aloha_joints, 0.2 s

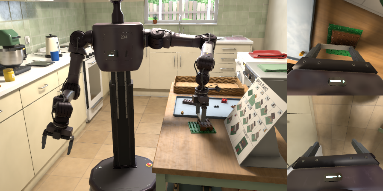R joints 17 11 -3 82 -22 -100 26, 529 -302 -16, -1 -27 -96, 8 96 -27, 110. L joints 54 84 -68 106 -77 -7 21, 381 427 59, 0 0 -100, 100 1 0, 95. Torso joints 734. Base. Camera 1653 50 623, -94 6 -33, 6 100 -2
[0.937, 1.460, -1.189, 1.844, -1.346, -0.130, 0.370, 0.86, 0.295, 0.196, -0.061, 1.436, -0.377, -1.747, 0.451, 1.00, 0.734, 0.000, 0.000, 0.000]

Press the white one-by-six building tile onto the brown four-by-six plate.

[0.962, 1.372, -1.176, 1.765, -1.390, -0.152, 0.294, 0.77, 0.292, 0.195, -0.059, 1.440, -0.377, -1.748, 0.450, 1.00, 0.734, 0.000, 0.000, 0.000]
